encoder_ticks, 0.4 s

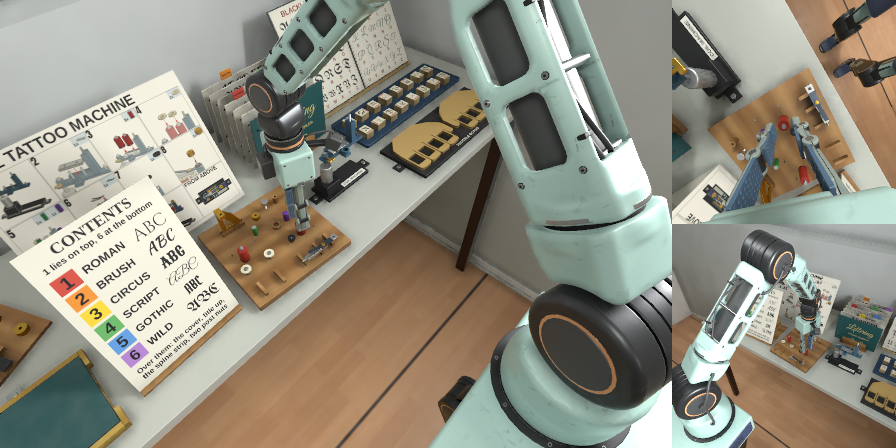R joints 18 40 17 101 -16 41 -62, 534 -44 70, 0 1 -100, -94 35 0, 29. Torso joints 400. Base. Camera 78 279 682, 48 -44 -76, -72 -69 -5
2250,2503,2238,3194,1869,2520,1337,29,400,0,0,2048

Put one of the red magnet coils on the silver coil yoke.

2243,2529,2229,3194,1861,2494,1344,29,400,0,0,2048
